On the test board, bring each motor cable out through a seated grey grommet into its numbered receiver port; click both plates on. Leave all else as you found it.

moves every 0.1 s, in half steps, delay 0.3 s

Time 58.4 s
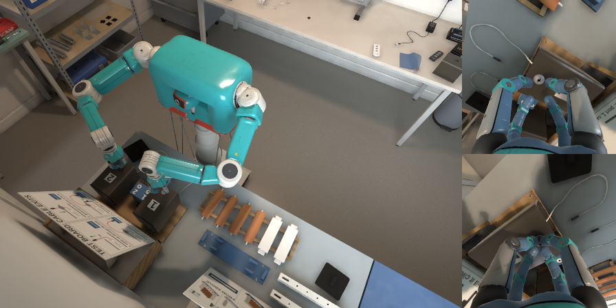C558 R376786414500600500594500466010t500488623i512500623m500512623r488500623e341738477 L428777381500600500568500427030t500522623i522500623m500478623r478500623e500734375

R501524502
R501530502m500501501
R501532502
hold
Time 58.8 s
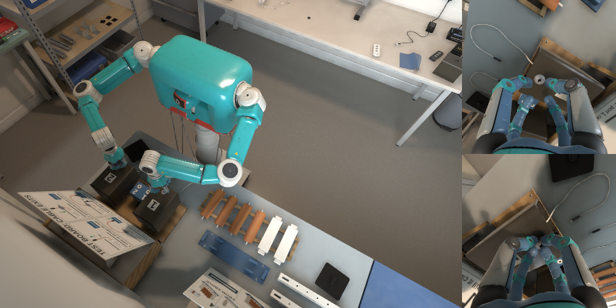C558 R376787414500600499594500466011t500488623i513500623m500512622r488500623e341739477 L428777382499600500568500427030t500522623i522500623m500478623r478500623e500734375

Ri500500501r499500501
Rm500501502 L499498496
R501528502t500494500i505500502m500507502r494500501
R501516502t500492500i507500502m500509502r492500501
R501502502i508500502m500511503r491500501
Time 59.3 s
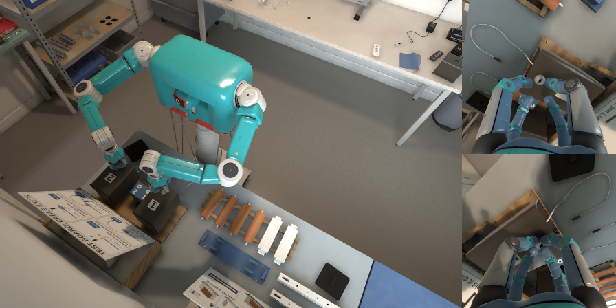C558 R376787414500600498594499466011t500488623i513500622m500512622r487500623e341739477 L428777382499600500568500427030t500522623i522500623m500478623r478500623e500734375

R499484503t500497500i507500501m500513505
R501472504i502500500m500513505r499500500
R503476501t500501500i499500499m500502500r501500500
R503488501m500497499r502500500
